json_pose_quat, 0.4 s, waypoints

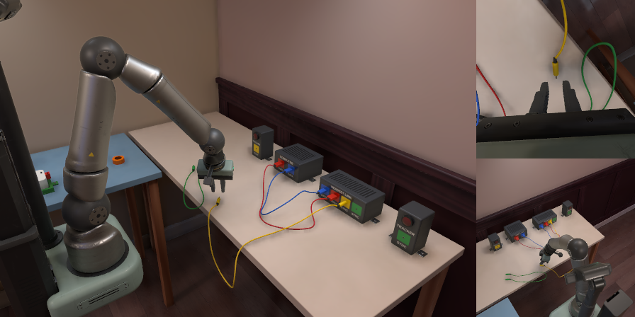R 453 24 59, 22 26 -94, -77 64 0, 22. Camera -64 -844 698, 50 73 -46, 82 -57 -1
{"arm": {"position": [0.453, 0.024, 0.059], "rotation": [0.159, -0.418, 0.891, 0.072], "gripper": 0.022}}

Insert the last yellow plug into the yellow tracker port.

{"arm": {"position": [0.449, 0.021, 0.013], "rotation": [0.159, -0.408, 0.896, 0.070]}}
